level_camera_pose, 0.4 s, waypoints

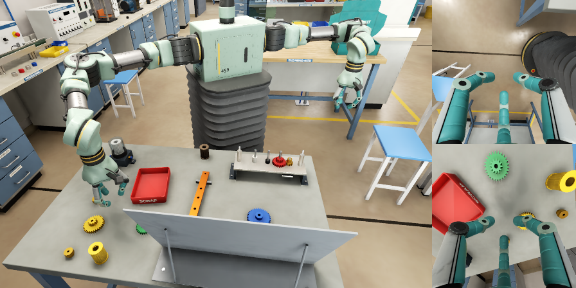R -344 584 510, 1 100 0, -90 1 -43, 39, tips 0 -27 146, 24 14 146, -24 14 146. L 519 523 933, 0 100 0, -91 0 -42, 38, tips 0 27 147, 23 -14 147, -23 -13 147. Base. Camera 687, -2 61 79, 100 3 0
R414646378501600500410501457039t500500500i500500500m500500500 L630631483500600500409500458038t500500500i500500500m500500500 B500500500

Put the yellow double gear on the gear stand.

R395655369500600500407500463039t500501500i501500500 Lm499499500
